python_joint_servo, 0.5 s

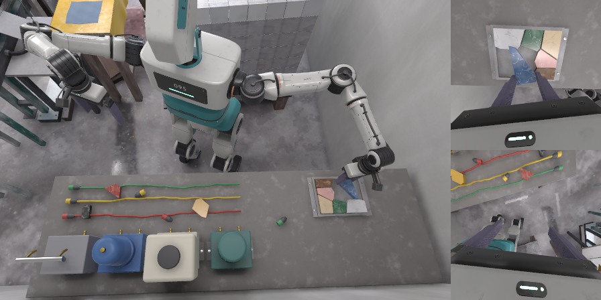R joints 125 53 -86 115 -55 109 -111, 330 -220 325, 0 0 -100, 0 -100 0, 128. L joints 75 120 -87 82 99 -81 -5, 138 717 90, 0 -1 -100, 56 -83 1, 54. Torso joints 382. Camera 621 348 1120, -37 -13 -92, -37 93 2
right.servo_j([2.187, 0.921, -1.492, 2.009, -0.964, 1.901, -1.934])
right.gripper.move(0.128)
left.servo_j([1.306, 2.096, -1.523, 1.439, 1.733, -1.413, -0.079])
left.gripper.move(0.054)
torso.move(0.382)

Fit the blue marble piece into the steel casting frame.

left.servo_j([1.352, 2.023, -1.660, 1.149, 1.776, -1.347, -0.481])
left.gripper.move(0.044)
